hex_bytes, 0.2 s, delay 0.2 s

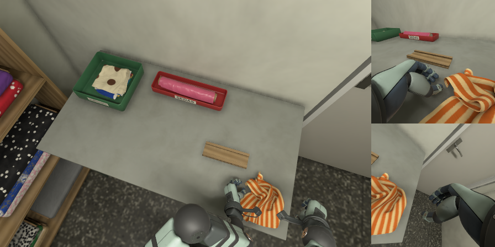R 377 782 34, 0 100 -1, 71 1 70, 32, tips 12 16 104, 18 61 105, 3 61 105, -11 62 102. L 221 927 134, 62 70 35, 49 0 -87, 16, tips 13 -26 104, 18 -54 105, 3 -54 105, -11 -55 102. Base. Camera 957, -1 91 41, 100 1 0

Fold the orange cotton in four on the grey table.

80080080080080080098C80080080080080080080080080080080080082A7F8834800800800CDB800800800800800800800800800800800800800800800
